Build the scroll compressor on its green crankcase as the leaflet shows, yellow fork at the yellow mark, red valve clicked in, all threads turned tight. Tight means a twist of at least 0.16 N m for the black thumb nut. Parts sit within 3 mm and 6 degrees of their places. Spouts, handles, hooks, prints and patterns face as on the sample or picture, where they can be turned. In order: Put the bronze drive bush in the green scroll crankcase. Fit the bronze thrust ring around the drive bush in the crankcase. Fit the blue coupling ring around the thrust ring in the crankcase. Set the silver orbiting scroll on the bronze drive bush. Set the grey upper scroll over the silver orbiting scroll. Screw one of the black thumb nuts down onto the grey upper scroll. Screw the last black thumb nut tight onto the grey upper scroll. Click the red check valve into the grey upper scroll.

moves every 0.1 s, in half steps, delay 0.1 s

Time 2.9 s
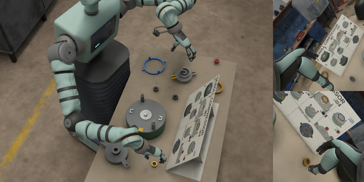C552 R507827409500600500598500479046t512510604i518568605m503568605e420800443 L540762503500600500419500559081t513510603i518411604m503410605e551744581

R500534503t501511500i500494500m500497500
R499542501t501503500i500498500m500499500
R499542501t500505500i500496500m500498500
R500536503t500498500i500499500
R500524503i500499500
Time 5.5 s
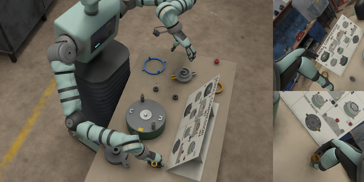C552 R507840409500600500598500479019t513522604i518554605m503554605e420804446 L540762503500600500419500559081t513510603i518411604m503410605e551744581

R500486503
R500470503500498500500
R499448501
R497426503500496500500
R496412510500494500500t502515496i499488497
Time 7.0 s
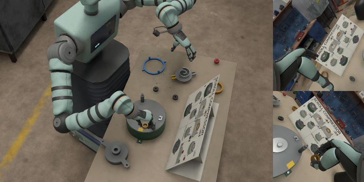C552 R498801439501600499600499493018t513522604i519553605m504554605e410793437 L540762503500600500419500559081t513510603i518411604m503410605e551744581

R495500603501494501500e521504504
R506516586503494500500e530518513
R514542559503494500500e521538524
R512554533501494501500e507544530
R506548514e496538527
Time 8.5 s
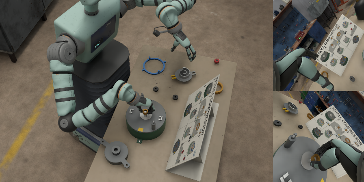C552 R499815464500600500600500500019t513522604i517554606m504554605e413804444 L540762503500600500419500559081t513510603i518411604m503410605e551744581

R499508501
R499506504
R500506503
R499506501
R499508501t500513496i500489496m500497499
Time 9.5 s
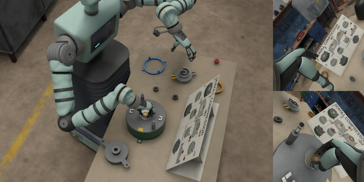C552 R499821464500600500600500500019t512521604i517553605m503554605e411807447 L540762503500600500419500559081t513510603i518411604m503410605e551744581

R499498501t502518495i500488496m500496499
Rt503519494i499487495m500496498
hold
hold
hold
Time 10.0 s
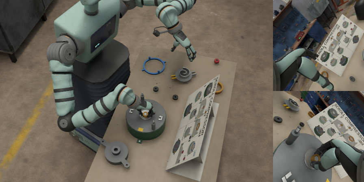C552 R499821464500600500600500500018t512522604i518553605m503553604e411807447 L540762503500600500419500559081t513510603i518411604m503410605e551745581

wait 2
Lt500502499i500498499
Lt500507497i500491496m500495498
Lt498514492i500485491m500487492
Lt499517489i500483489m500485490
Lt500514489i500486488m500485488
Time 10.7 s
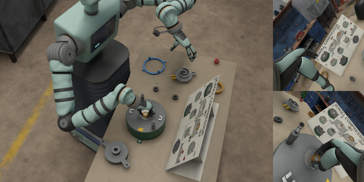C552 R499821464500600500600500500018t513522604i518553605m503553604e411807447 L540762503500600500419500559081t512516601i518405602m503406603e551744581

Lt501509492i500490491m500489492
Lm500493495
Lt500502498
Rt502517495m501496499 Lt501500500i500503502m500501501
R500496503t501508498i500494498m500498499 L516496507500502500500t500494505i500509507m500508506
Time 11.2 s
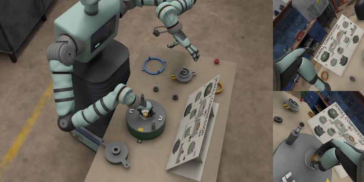C552 R499821464500600500600500500018t513522604i518553605m503553604e411807447 L540762503500600500419500559081t513531590i518390590m503390591e551744581

Rt500499500i500501500m500501500 L541496513500504500500t500489508i500513509m500512509
R500496503i500501500 L568498523500508500500t500489508i500513509m500512509
Rt500499500i500502500m500502500 L587498529500510500500t500492506i500506504m500511507
R499492501t500498500i500502500m500502500 L596500532499510499500t500495503i500505503m500506503e504552527
R499488501t500497500i500504500m500504500 L599502532499510499500t500496502m500504502e501550518
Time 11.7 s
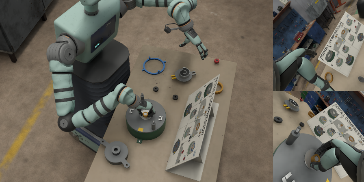C552 R499821464500600500600500500023t512520604i518555605m503555605e411807447 L554762507499600500422499563081t513520598i518404600m503403601e552751587

R499480501t500491500i500510500m500510500 L597510530500510500500t500496502i500502501m500501500
R497472500t501493500 L593522529501512499500t500495502i500508503m500505502
R489472491t501496500 L585540526500514497500t500504498i500501501m500500501
R475478477501504499500 L575560522499514499500t500499500i500501500
R458478460501506499500 L555578516499514499500t500487503i500508502m500504500
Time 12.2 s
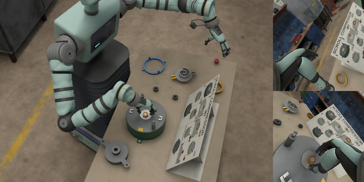C552 R498816463500600500600500500040t513513604i518565605m503565605e411804444 L581768514499600500430499572081t513514601i518410603m503408604e552763592

R444472449500508500500i500501500e444478483 L535590513500514497500t500498501i500498499m500499499
R438470443500510500500e438474485 L518596507500512497500t500497501i500502501m500502500
R438470440500510500500e435470488 L506600503499512499500t500506498i500494498m500497499
R437468439499510501500e435470491 L500600503500512500500t500504499m500498500
R437468439499510501500e439470495 L499602501500510500500
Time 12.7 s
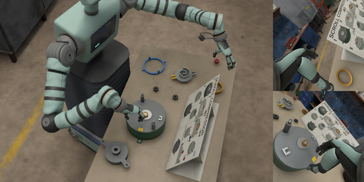C552 R483809449501600500600499492040t513513604i518566605m503565605e394797440 L591794517500600500440500580081t513511602i518410603m503408603e549779597

R438468440500510500500e441472500 L499602501499510499500
R440470442501510501500e445474504 L497598500500510500500
R447474449500510503500e458478505 L499584501500508500500
R458478460499508501500 L499564501499506499500
R475488477 L497538503500504500500
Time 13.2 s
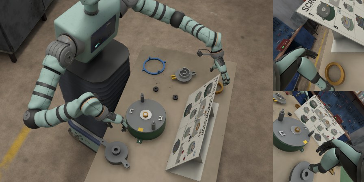C552 R466801433500600501599500483040t513513604i518566605m503565605e378789441 L591821517500600500448500585081t513515601i518407602m503406603e543793598

hold
R499496501 L499498501
hold
R499496501 L499496501
hold
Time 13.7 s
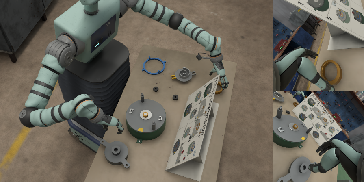C552 R463800430500600500598500481040t513513604i518566605m503565605e375788442 L591827517499600500450500586081t513515601i518407602m503406603e542795598

hold
L499494504
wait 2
L499498501t500499500m500501500
L499514501499500499500t500498501
L500532500t500490503i500505502m500504501
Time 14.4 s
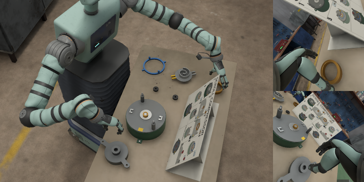C552 R463800430500600500598500481040t513513604i518566605m503565605e375788442 L591826517499600500450500586081t513514601i518407602m503406603e542795598

L500540500t500499501i500501501m500502501
L499542501t500493502i500504502m500503501
L499536501t500480503i500513503m500507501
L499526501t500498501i500502501m500501501
L499512501t500490502i500507502m500504501
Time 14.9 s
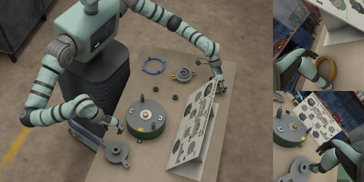C552 R463800430500600500598500481040t513513604i518566605m503565605e375788442 L591837517500600500450500586081t513506604i518412604m503411604e539799598

Lt500509498i500496499m500498500
L499498501t500509498i500495499m500498500
Lt500511497i500494498
Lt500506498i500497499
Lt500498501i500502501m500503500
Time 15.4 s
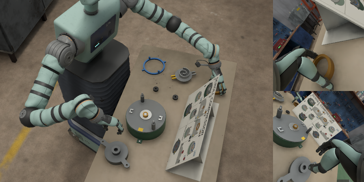C552 R463800430500600500598500481040t513513604i518566605m503565605e375788442 L591839516500600500450500586081t513511603i518410604m503410605e539799597

L500494500t500494502i500505502m500505500
L501494499m500505500
L501496499i500504501m500505500
Lt500495500i500505500m500505500
Lt500497500i500504500m500505500
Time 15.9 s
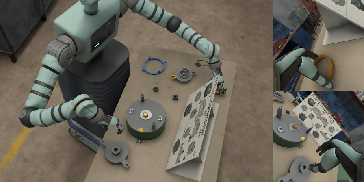C552 R463800430500600500598500481040t513513604i518566605m503565605e375788442 L592839516500600500450500586080t513507604i518414605m504415605e539799597

Lt500499500i500505500m500505500
Lt500495501i500503501m500502500
Lt500483502i500509501m500505500
Lt500471502i500515502m500508500
Lt501469500i499518501m500510500
Lt501470500i499519501m500511500
hold
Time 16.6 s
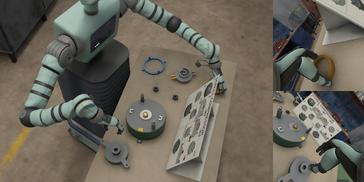C552 R463800430500600500598500481040t513513604i518566605m503565605e375788442 L592839516500600500450500586071t513502605i518419606m503419605e539799597

hold
L499478501501504499500
L499458501
L499436501500506500500
L497416503499508501500
L499402501500510500500
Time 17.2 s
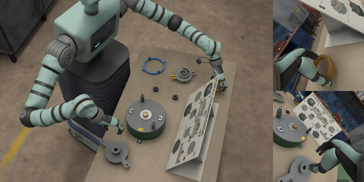C552 R463800430500600500598500481040t513513604i518566605m503565605e375788442 L592832516500600500452500588071t513502605i518419606m503419605e541796597

L499398501500512500500
L499394501500510500500
L499392501500510500500
L494394500499512501500
L487396498499512501500
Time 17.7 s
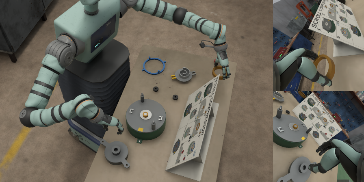C552 R463800430500600500598500481040t513513604i518566605m503565605e375788442 L592805516501600500462500592071t513502605i518419606m503419605e547784597

L473400496500514500500e514458483
L459406493500514500500
L441418485500514500500
L425434481500516500500
L412454480500514500500
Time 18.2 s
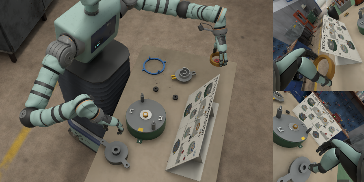C552 R463800430500600500598500481040t513513604i518566605m503565605e375788442 L583780514501600500474500597071t513502605i518419606m503419605e551772594

L405470478500512500500
L403484478499512501500
L403492475500512503500
L403496472500512503500
L401496471499512501500e496506467
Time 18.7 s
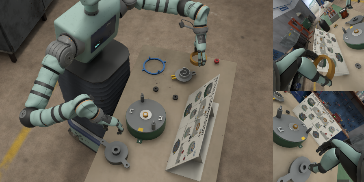C552 R463800430500600500598500481040t513513604i518566605m503565605e375788442 L557773508501600500486500599071t513502605i518419606m503419605e552768593

L404496468499512501500e495506458
L407496460500512503500e493500450
L410494454500512503500e489494441
L414494450500512500500e486494435
L418496443500512500500
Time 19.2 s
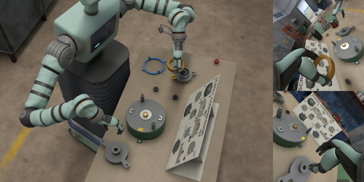C552 R463800430500600500598500481040t513513604i518566605m503565605e375788442 L531773498500600500497500600071t513502605i518419606m503419605e550768581

L424496437499512501500
L431496433499512501500
L437502430497512500500t500472500m501512500e461506423
L440518430497512500500e455522429
L445536436499514501500
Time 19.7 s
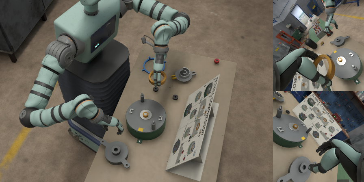C552 R463800430500600500598500481040t513513604i518566605m503565605e375788442 L510774479500600501509499600071t513502605i518419606m503419605e542766560

L458560449499514501500
L469576463497514500500
L480586477497514500500
L490592490499512499500
L496588499500510500500
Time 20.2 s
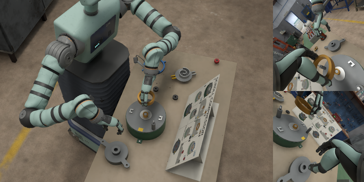C552 R463800430500600500598500481040t513513604i518566605m503565605e375788442 L499793466500600500522500598071t513502605i518419606m503419606e531778551

L499576501499510501500e494536517
L500558503497508500500e500522514
L501540504500504500500
L500518503500502500500
hold
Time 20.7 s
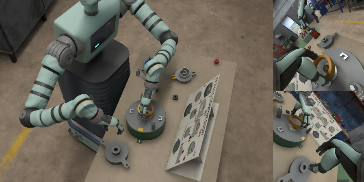C552 R463800430500600500598500481040t513513604i518566605m503565605e375788442 L499813465500600500530500596071t512502605i518419606m503419606e529788554

hold
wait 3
L501494504
hold
hold
hold
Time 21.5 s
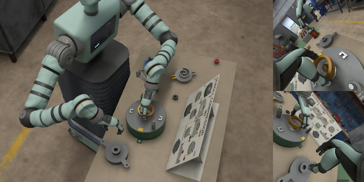C552 R463800430500600500598500481040t513513604i518566605m503565605e375788442 L499814465500600500530500595071t512502605i518419606m503419606e529788554

L499498504
L499502504
L497504503t502472499m501512499
L497506503
L499506501
L499504501499500499500
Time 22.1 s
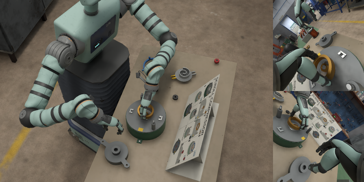C552 R463800430500600500598500481040t513513604i518566605m503565605e375788442 L499816465500600500530500595071t513502605i518419606m504419605e529790555

L499504504
L499506504
L500506503
L499504501
L499504501
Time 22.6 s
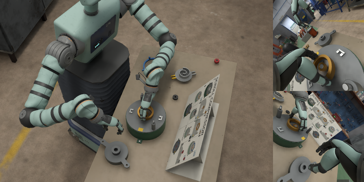C552 R463800430500600500598500481040t513513604i518566605m503565605e375788442 L499819465501600500530500595071t513502605i518419606m504419605e528791555

L500504503
L499504504
L499504504
L499504504
hold
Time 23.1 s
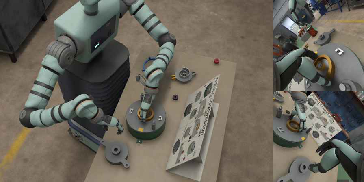C552 R463800430500600500598500481040t513513604i518566605m503565605e375788442 L499821465501600499530501595071t513502605i518419606m504419605e527793556

L500494503500500500500
hold
hold
hold
hold
hold
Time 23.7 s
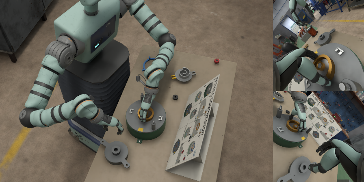C552 R463800430500600500598500481040t513513604i518566605m503565605e375788442 L499821465500600499530501595071t513502605i518419606m504419605e527793556

Lt501473500i498519501m501511500
L499496504t500487501i499509501m500505500
L499496504501500499500t500501500i501500500m500499500
Li500499500
L500494503t500502500i500499500m500499500
L500490503t500501500i500498500m500498500
L499486504t500502500i500497500m500497500
L499478504t500507498i500493498m500492499
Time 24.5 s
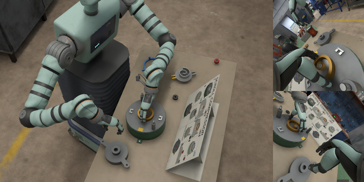C552 R463800430500600500598500481040t513513604i518566605m503565605e375788442 L499820465501600500530500595076t513505604i518416605m503417605e528792556

L499468501
L499452501i500497499
L500436503501500501500
L500430503
L500436503
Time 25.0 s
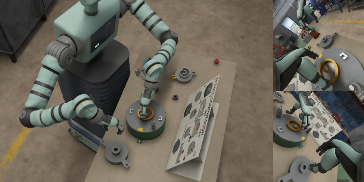C552 R463800430500600500598500481040t513513604i518566605m503565605e375788442 L498810465501600500530500595081t513512603i518411604m503409604e530786554

L500460503
hold
hold
hold
hold
hold
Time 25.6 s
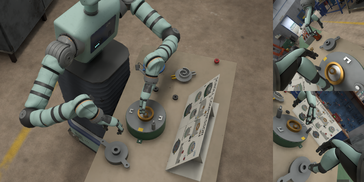C552 R463800430500600500598500481040t513513604i518566605m503565605e375788442 L499801465500600501530499595081t513512602i518410604m503409604e531780552

hold
L499498501
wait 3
Lm500501500
Lt500499501i498500500m500513500
Li497501500m500539490
Lt500498501i496501500m501550470
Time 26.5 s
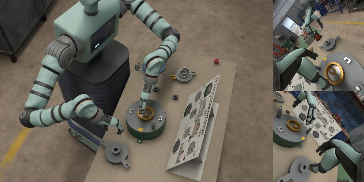C552 R463800430500600500598500481040t513513604i518566605m503565605e375788442 L498802465500600501530499595081t513512603i517410604m503416604e531781552

Li496501500m502539462
Lm502519471
Lm501505487
Lm500502494
Lm500501495
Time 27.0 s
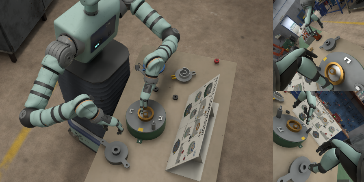C552 R463800430500600500598500481040t513513604i518566605m503565605e375788442 L498802465500600501530499595061t513511603i513411604m505463567e531781552

B499497501
B496487502
B493474505
B489461507
B486452509
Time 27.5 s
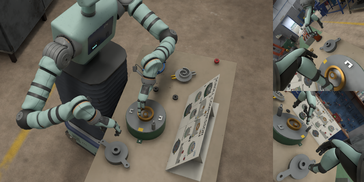C552 R459799427500600500598500482040t513513604i518566605m503565605e371788438 L494801462500600500529500596061t513510603i513411604m505464563e527781549

B485446510
B485444510
B485445510
B486451509
B489460508
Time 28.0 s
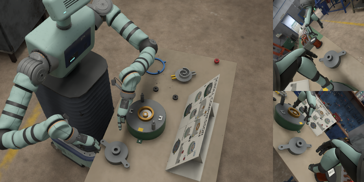C552 R439800407500600500599500486040t513513604i518566605m503565605e352788416 L472802443500600501525499597061t513510603i513411604m505464563e503781533

B492471506
B496485503
hold
hold
hold
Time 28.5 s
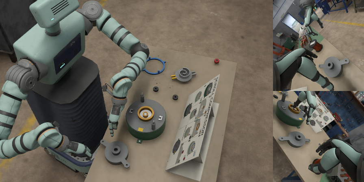C552 R433800401500600500599500488040t513513604i518566605m503565605e345788406 L466802438500600501524499597061t513510603i513411604m505464563e494781527

hold
hold
hold
hold
hold
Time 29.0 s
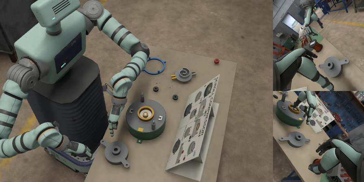C552 R433800400500600500599500488040t513513604i518566605m503565605e344788407 L466802438501600501524499597061t513510603i513411604m505464563e493781526

hold
hold
L508496526500496500500t500495501i500505501
L521496552500492500500t500489501i500511501
L531494574500490500500t500489501i500511501
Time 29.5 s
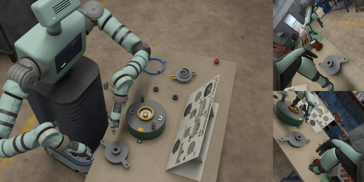C552 R433800400500600500599500488040t513513604i518566605m503565605e345788407 L468802441500600500522499598057t513508604i513414605m505464563e495781528

L538494587500488500500t500487500i500512500
L540494592500488500500t500488500i500513500
L540494595500488500500t500488500i500513500e528508588
L540494595501486501500t500487500i500513500e521506592
L540494595503486500500t500489500i500505500e516498593
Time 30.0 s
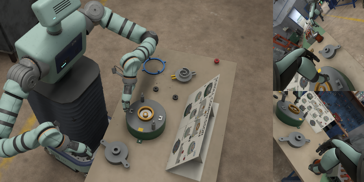C552 R433800401500600500599500488040t513513604i518566605m503565605e345788407 L479801465500600499510501599029t513490605i513434605m505464563e504783550

L542494596503486500500i500505500e511494596
L542494596501486501500t500501500i500504500
L540494595500488500500t500493498i501514498m500500498
L540496595500488500500t500499500i500501500m500499500
L542494594503486500500t500488498i501509498m500500499
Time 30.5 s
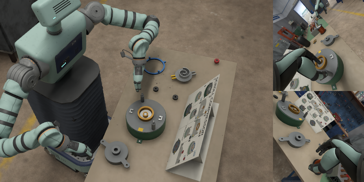C552 R433800401500600500599500488040t513513604i518566605m503565605e344788407 L491800490500600499497501600013t513480604i513445605m505464562e507782578

L543494595503486500500t500501501i500495501m500500501e474482599
L540494595500486500500e465482599
L540496595500486500500t500505501i499494501e458474597
L542496594503486500500e454470593
L542498594503486500500e448468584
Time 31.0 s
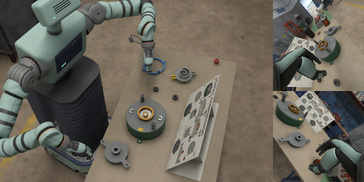C552 R433800401500600500599500488040t513513604i518566605m503565605e345788407 L503799516500600499484501599014t513479605i513441605m505464562e499776607

L539508594500486500500e440476579
L539520591500484500500e437486570
L536540582501482499500e440508553
L532556572501480499500e445530538
L522572554501482501500e455546522
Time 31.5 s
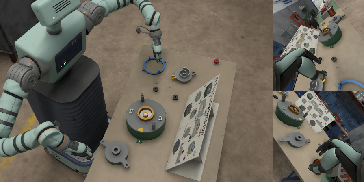C552 R433800401500600500599500488040t513513604i518566605m503565605e345788407 L515806539500600499469501595015t513480605i513441605m505464562e483772628

L514582534501484501500
L507572518501486499500
L500554506501492499500
L499528501501496499500
L499506501
